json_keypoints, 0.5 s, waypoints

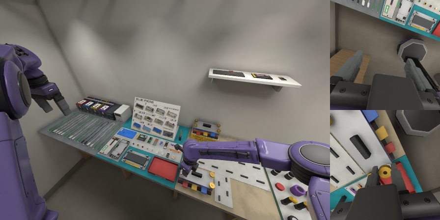R 437 -40 124, -1 0 -100, -89 46 1, 27. L 416 568 468, 0 0 -100, 0 -100 0, 94. Base. Camera 135 18 765, 78 17 -60, 21 -98 0
{"right": {"points": [438.1, -40.0, 243.8, 457.8, -51.1, 123.6, 416.3, -29.5, 123.9]}, "left": {"points": [416.0, 568.3, 588.2, 416.0, 511.4, 468.1, 416.0, 625.4, 468.2]}, "base": [0.0, 0.0, 0.000]}

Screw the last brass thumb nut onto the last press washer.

{"right": {"points": [442.4, -16.0, 244.5, 460.5, -16.7, 124.4, 423.9, -15.4, 124.5]}, "left": {"points": [415.6, 568.5, 588.2, 415.7, 511.5, 468.2, 415.7, 625.5, 468.2]}, "base": [0.1, 0.0, 0.000]}
